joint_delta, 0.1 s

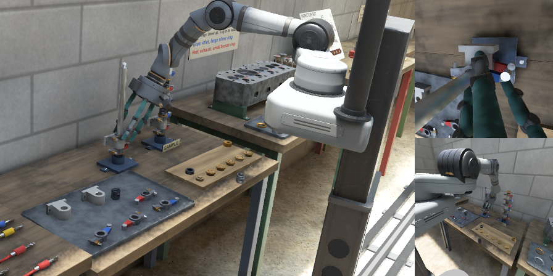R joints 67 -66 79 64 42 35 -81, 656 -33 109, 26 39 -88, 51 -83 -22, 52. Torso joints 838. Base. Camera -172 1478 812, 31 -87 -37, -92 -38 12

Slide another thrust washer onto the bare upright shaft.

R509494489510498502498500
